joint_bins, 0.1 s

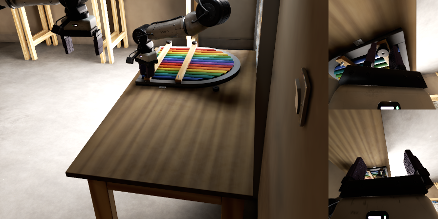R joints 65 7 -85 92 65 -92 84, 442 74 298, 0 0 -100, 0 -100 0, 94. L joints 26 40 -115 120 10 -74 -108, 82 161 57, 0 0 -100, -56 -83 0, 33. Torso joints 619. Base. Camera 1387 594 669, -83 -23 -50, -24 97 -6

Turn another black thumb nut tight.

128 128 128 128 128 128 128 255 117 131 142 128 127 127 159 90 128 128 128 128
